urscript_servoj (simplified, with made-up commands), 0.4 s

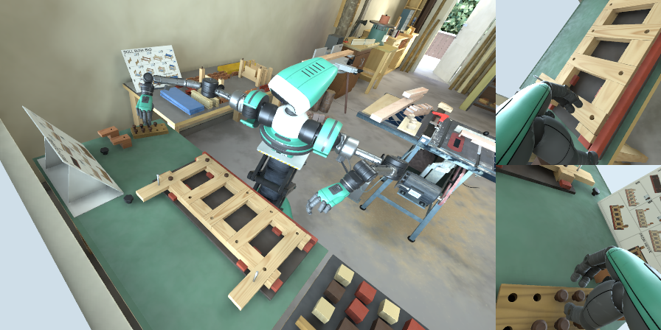R joints 103 101 -83 58 122 -85 -75, 351 -693 88, 1 -1 -100, 85 52 0, 30, tips 15 24 124, 24 70 125, 6 69 125, -10 40 66, -21 39 59. L joints 55 90 -21 120 106 -70 -10, 458 294 168, 2 0 -100, -75 66 -1, 67, tips 15 -6 124, 24 -88 125, 6 -88 125, -10 -40 66, -22 -39 60. Torso joints 161. Base. Camera 1159 236 849, -71 -27 -65, -47 87 16
right: servoj([1.7972, 1.7588, -1.4500, 1.0074, 2.1319, -1.4811, -1.3080])
right: rq_move(174)
right: set_thumb([0.015, 0.024, 0.124])
right: set_index([0.024, 0.070, 0.125])
right: set_middle([0.006, 0.069, 0.125])
right: set_ring([-0.010, 0.040, 0.066])
right: set_little([-0.021, 0.039, 0.059])
left: servoj([0.9607, 1.5623, -0.3737, 2.0904, 1.8480, -1.2269, -0.1765])
left: rq_move(78)
left: set_thumb([0.015, -0.006, 0.124])
left: set_index([0.024, -0.088, 0.125])
left: set_middle([0.006, -0.088, 0.125])
left: set_ring([-0.010, -0.040, 0.066])
left: set_little([-0.022, -0.039, 0.060])
set_torso([0.161])
set_base([0.000, 0.000, 0.0000])

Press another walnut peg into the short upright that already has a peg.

right: servoj([1.7935, 1.7579, -1.4613, 1.0097, 2.1406, -1.4691, -1.3118])
right: set_thumb([0.015, 0.025, 0.124])
left: rq_move(77)
left: set_little([-0.021, -0.039, 0.060])
set_base([0.000, 0.000, 0.0007])
